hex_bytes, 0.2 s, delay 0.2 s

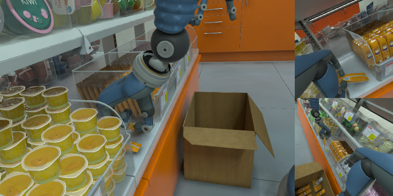R 287 101 1092, 0 100 0, -95 0 -31, 154, tips 26 -17 196, 37 167 198, 7 168 200, -22 168 194. L -81 352 614, 2 99 16, 95 3 -32, 5, tips 29 -51 176, 32 -95 179, 11 -70 116, -18 -65 104. Camera 395, -4 38 92, 100 9 0

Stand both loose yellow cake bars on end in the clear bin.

8008008008008008000008008008008008008008008008008008008008839676CD8517A38E4FAF800800800800800800800800800800800800
